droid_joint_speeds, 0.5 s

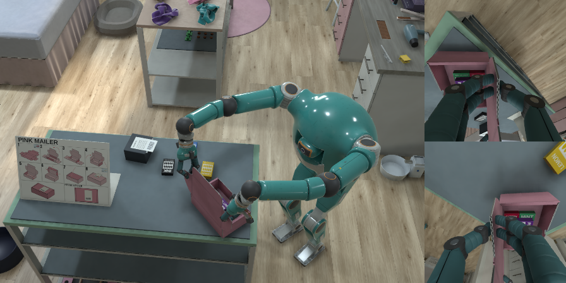R joints 112 44 -51 41 87 -95 -155, 701 -178 1028, 15 27 -95, -99 6 -14, 0, tips 0 -8 145, 12 6 147, -12 6 146. L joints 123 41 -82 44 112 -79 -149, 702 88 1024, 19 -30 -94, 98 4 19, 0, tips 0 7 145, 12 -8 146, -12 -7 146. Torso joints 409. Base. Camera 1316 801 2467, -41 -55 -73, -80 60 0

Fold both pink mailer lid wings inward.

[-0.09, 0.19, -0.06, 0.48, 0.06, 0.07, 0.88, 1.00, 0.000, 0.000, 0.000, 0.000, 0.000, 0.000, 0.000, 0.000, 0.000, 0.09, 0.11, -0.18, 0.31, 0.02, 0.08, 0.82, 1.00, 0.000, 0.000, 0.000, 0.000, 0.000, 0.000, 0.000, 0.000, 0.000, -0.001, 0.000, 0.000, 0.000]
